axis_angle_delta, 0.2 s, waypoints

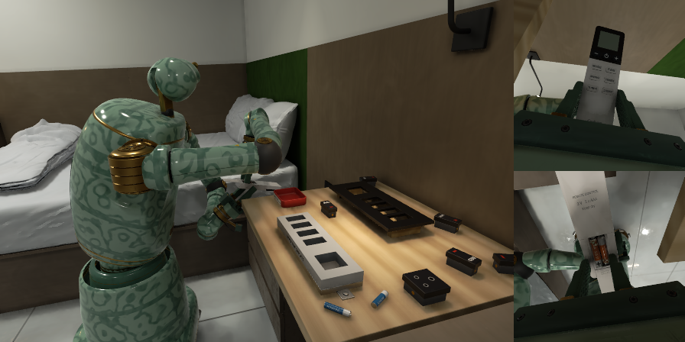R 433 82 368, -25 -7 -97, 29 -96 -1, 31. L 446 81 332, 77 24 59, -30 95 0, 51. Base. Camera 421 -906 718, 5 95 -31, 100 -7 -5

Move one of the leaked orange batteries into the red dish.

right rotation: 0.68 -0.42 -0.60 0.8; gripper: 0.0
left position: 0.0 -0.1 0.1; rotation: 0.78 0.28 0.56 0.7; gripper: 4.1
base: 0.0 0.0 0.0
